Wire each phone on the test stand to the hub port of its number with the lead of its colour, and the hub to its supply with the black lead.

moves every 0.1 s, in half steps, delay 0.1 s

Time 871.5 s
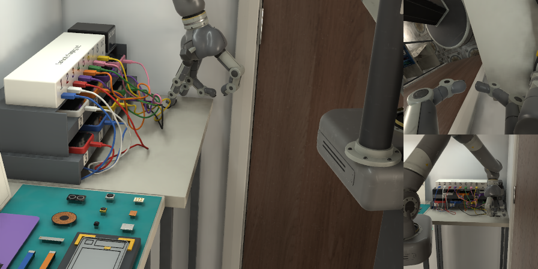C523 R519630616535594497417532546017t500478658i530625657m500519660r470622659e556512562

hold
hold
R500500500
R494502501504500502500
R488506503506500506500
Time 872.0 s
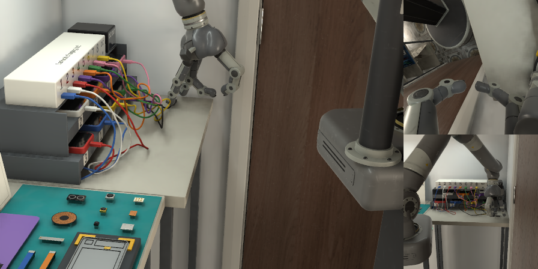C523 R518630616534594498417531546017t500478658i530625657m500519660r470622659e556512562

R490510506507500507500
R493512511507498507500
R497512514505498508500
R502512511504500507500
R511510503503502505500
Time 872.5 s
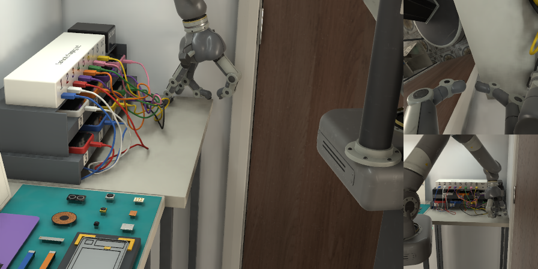C523 R516633619527596503415522547017t500478658i530625656m500519660r470622659e557511561

R520506494502506503500
R529506489501508502500
R531506485501510502500
R532506480502510503500i500498502
R533506477502512503500
